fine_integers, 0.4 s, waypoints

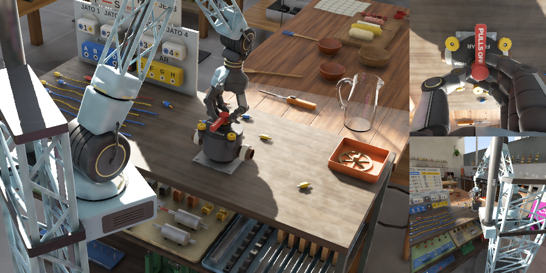R 584 213 996, -7 3 -100, -49 87 6, 29, tips 0 -23 175, 30 20 176, 0 29 178, -30 13 174. Base. Camera -321 -1158 2010, 43 71 -56, 87 -50 4
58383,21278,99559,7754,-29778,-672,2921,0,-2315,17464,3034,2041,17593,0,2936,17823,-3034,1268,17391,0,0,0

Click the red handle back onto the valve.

58414,21255,98096,7594,-29721,-801,1453,0,-297,16652,3034,1374,17437,0,1130,17402,-3034,1331,17470,1,13,1
